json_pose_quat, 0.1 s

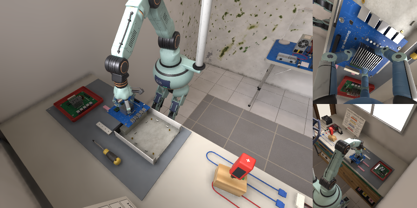R 489 92 108, 0 0 -100, 100 0 0, 50, tips 0 -32 146, 30 17 146, -27 16 146. Base. Camera 823 570 703, -54 -44 -72, -61 79 -3
{"arm": {"position": [0.489, 0.092, 0.108], "rotation": [0.002, 0.708, 0.706, 0.000], "gripper": 0.050, "thumb": [0.000, -0.032, 0.146], "index": [0.030, 0.017, 0.146], "middle": [-0.027, 0.016, 0.146]}, "base": [0.000, 0.000, 0.000]}

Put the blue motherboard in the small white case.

{"arm": {"position": [0.493, 0.143, 0.109], "rotation": [0.000, 0.708, 0.707, 0.003], "gripper": 0.035, "thumb": [0.000, -0.008, 0.135], "index": [-0.004, 0.000, 0.128], "middle": [0.005, -0.001, 0.128]}}
